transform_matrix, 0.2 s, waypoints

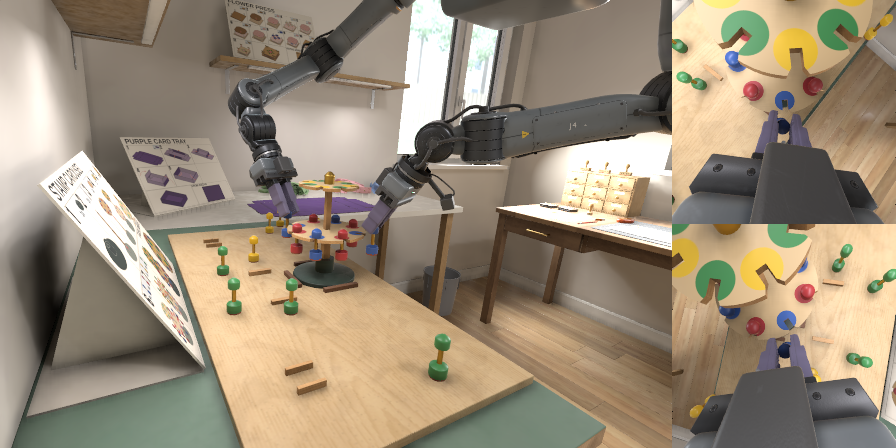R 372 -243 150, -19 51 -84, 94 34 0, 19. L 253 -73 150, 25 -46 -85, -88 -48 0, 19. Base. Camera 690 507 335, -50 -83 -25, -86 50 6
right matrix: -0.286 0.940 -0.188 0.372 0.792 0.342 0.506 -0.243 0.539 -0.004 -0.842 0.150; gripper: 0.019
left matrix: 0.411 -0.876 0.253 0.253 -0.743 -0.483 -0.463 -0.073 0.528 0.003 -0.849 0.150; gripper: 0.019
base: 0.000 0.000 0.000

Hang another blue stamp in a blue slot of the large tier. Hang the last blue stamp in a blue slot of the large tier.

right matrix: -0.393 0.883 -0.256 0.386 0.745 0.469 0.475 -0.225 0.539 -0.004 -0.842 0.151; gripper: 0.000
left matrix: 0.412 -0.875 0.253 0.249 -0.743 -0.484 -0.463 -0.080 0.528 0.003 -0.849 0.152; gripper: 0.000
base: 0.000 -0.001 0.000
